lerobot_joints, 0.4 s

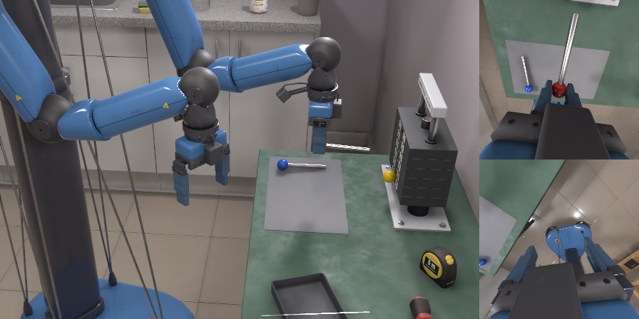R joints -36 20 94 0 -114 36, 458 56 1009, 0 0 -100, 0 -100 0, 94. L joints 23 15 97 0 -111 13, 490 389 991, 2 2 -100, 59 -81 0, 28. Torso joints 802. Base. Camera 1255 -614 1716, -61 59 -52, 70 72 0
{"right_j1.pos": -35.8, "right_j2.pos": 20.2, "right_j3.pos": 93.6, "right_j4.pos": 0.0, "right_j5.pos": -113.8, "right_j6.pos": 35.8, "right_grip.pos": 100, "left_j1.pos": 22.7, "left_j2.pos": 15.3, "left_j3.pos": 97.3, "left_j4.pos": -0.4, "left_j5.pos": -111.0, "left_j6.pos": 13.4, "left_grip.pos": 30, "t1.pos": 802.3, "forward.pos": 0.0, "left.pos": 0.0, "turn_left.pos": 0.0}

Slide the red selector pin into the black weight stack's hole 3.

{"right_j1.pos": -35.8, "right_j2.pos": 20.1, "right_j3.pos": 93.8, "right_j4.pos": 0.0, "right_j5.pos": -113.8, "right_j6.pos": 35.8, "right_grip.pos": 100, "left_j1.pos": 24.8, "left_j2.pos": 21.0, "left_j3.pos": 91.7, "left_j4.pos": -0.9, "left_j5.pos": -109.8, "left_j6.pos": 15.8, "left_grip.pos": 0, "t1.pos": 802.3, "forward.pos": 0.1, "left.pos": 0.0, "turn_left.pos": 0.0}
